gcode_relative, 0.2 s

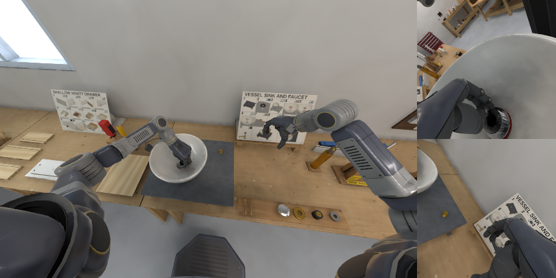R 518 -210 1102, 0 0 -100, 88 48 0, 70, tips 15 4 125, 23 89 126, 6 89 125, -10 40 66, -21 39 60. L 470 184 908, 0 -2 -100, 41 91 -2, 0, tips 16 -62 112, 24 -58 125, 6 -57 125, -10 -43 56, -22 -41 51. Base. Camera 111 4 1540, 65 9 -76, 13 -99 0

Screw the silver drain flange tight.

T2 M100 (thumb) -0.8 7.4 6.1
T2 M100 (index) 1.0 -4.7 4.1
T2 M100 (middle) 0.6 -4.1 4.1
T2 M100 (ring) 0.1 -0.7 -1.7
T2 M100 (little) -0.2 -0.5 -1.0
M100 (base) 0.3 0.3 0.0
